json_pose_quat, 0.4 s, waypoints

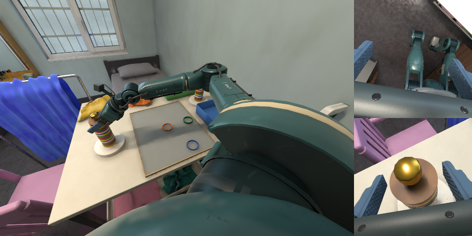R 570 -122 157, 54 61 -57, 75 -66 0, 82. L 351 225 343, 0 0 -100, 0 -100 0, 110. Base. Head -50 41. Camera 84 -65 489, 49 -58 -65, -76 -65 0
{"right": {"position": [0.570, -0.122, 0.157], "rotation": [0.191, -0.810, -0.363, -0.420], "gripper": 0.082}, "left": {"position": [0.351, 0.225, 0.343], "rotation": [0.000, 1.000, 0.000, 0.000], "gripper": 0.110}, "base": [0.000, 0.000, 0.000], "head": [-0.868, 0.711]}

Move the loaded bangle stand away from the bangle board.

{"right": {"position": [0.571, -0.121, 0.155], "rotation": [0.200, -0.794, -0.367, -0.441]}, "head": [-0.866, 0.711]}
